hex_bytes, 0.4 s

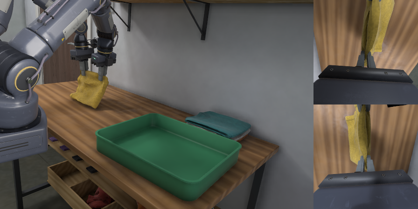R -239 253 1153, -12 97 21, 60 -9 79, 7. L -344 255 1242, 9 99 4, -60 9 -79, 7. Base. Camera 392, 3 30 95, 100 -8 0

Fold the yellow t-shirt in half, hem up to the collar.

7F97EB66A6268017B5F2288080E6799BF801816F42800800800
